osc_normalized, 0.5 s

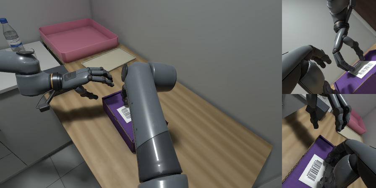R 554 -13 103, -1 -3 -100, 19 98 -3, 38, tips 17 21 123, 26 74 125, 6 75 126, -15 73 121. L 500 94 140, 65 -30 -69, -61 34 -72, 72, tips 17 -3 123, 28 -91 125, 6 -91 125, -16 -90 121. Base. Camera 278 -290 551, 54 46 -70, 70 -71 8

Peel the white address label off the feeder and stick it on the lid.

[-0.175, 0.038, -0.082, 0.000, 0.000, 0.000, 0.26, 0.000, 0.000, 0.000, 0.000, 0.000, 0.000, 0.000, -0.009, 0.001, 0.000, 0.000, 0.000, 0.165, 0.514, 0.153, 0.121, 0.255, -0.467, -0.52, 0.000, 0.000, 0.000, 0.000, 0.000, 0.000, 0.000, 0.000, 0.000, 0.000, 0.000, 0.000, 0.000, 0.000, 0.000]
